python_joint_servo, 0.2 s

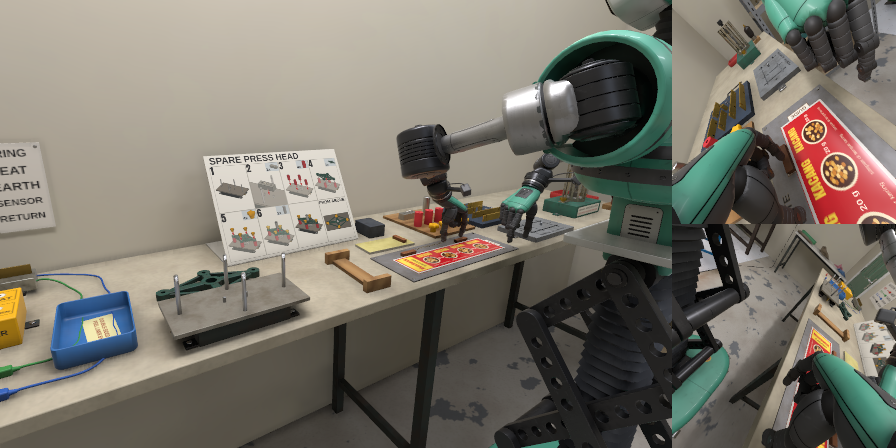R joints 93 68 -122 125 101 -35 -50, 308 -140 65, 1 0 -100, 0 100 0, 40, tips 15 9 125, 15 84 126, 6 43 74, -10 41 66, -22 39 60. L joints 72 21 -94 76 99 -44 -45, 468 -59 33, 1 0 -100, -2 100 0, 42, tips 15 -7 125, 15 -86 126, 7 -44 74, -10 -40 66, -22 -39 60. Torso joints 325. Base. Camera -264 884 424, 78 -54 -31, -56 -83 3
right.servo_j([1.626, 1.195, -2.134, 2.177, 1.766, -0.604, -0.879])
right.gripper.move(0.040)
right.move_thumb(0.015, 0.009, 0.125)
right.move_index(0.015, 0.084, 0.126)
right.move_middle(0.006, 0.043, 0.074)
right.move_ring(-0.010, 0.041, 0.066)
right.move_little(-0.022, 0.039, 0.060)
left.servo_j([1.251, 0.361, -1.636, 1.321, 1.722, -0.775, -0.779])
left.gripper.move(0.042)
left.move_thumb(0.015, -0.007, 0.125)
left.move_index(0.015, -0.086, 0.126)
left.move_middle(0.007, -0.044, 0.074)
left.move_ring(-0.010, -0.040, 0.066)
left.move_little(-0.022, -0.039, 0.060)
torso.move(0.325)
base.move(0.000, 0.000, 0.000)

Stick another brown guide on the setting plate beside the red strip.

right.servo_j([1.626, 1.195, -2.134, 2.176, 1.767, -0.604, -0.880])
right.move_middle(0.006, 0.043, 0.073)
right.move_ring(-0.010, 0.041, 0.065)
right.move_little(-0.021, 0.039, 0.059)
left.servo_j([1.248, 0.359, -1.636, 1.314, 1.723, -0.775, -0.785])
left.gripper.move(0.043)
left.move_thumb(0.015, -0.008, 0.125)
left.move_little(-0.021, -0.039, 0.059)
